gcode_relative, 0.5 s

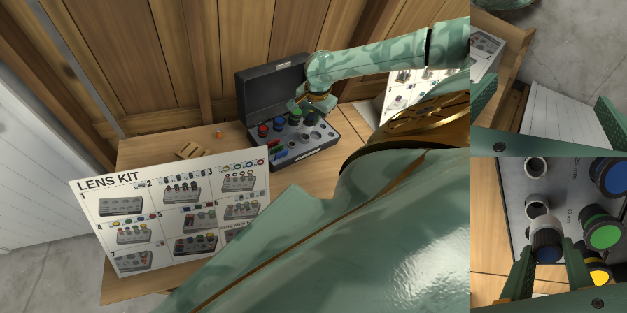R 303 -577 940, -1 -26 -97, 100 -1 0, 30. L 362 268 1127, 0 1 -100, 30 95 0, 110. Base. Head -42 55. Camera 94 -49 1444, 43 -38 -82, -67 -74 0

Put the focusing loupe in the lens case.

T1 G91 G1 X-20.6 Y-35.3 Z-40.5 A0.0 B0.0 C0.0 S0.0
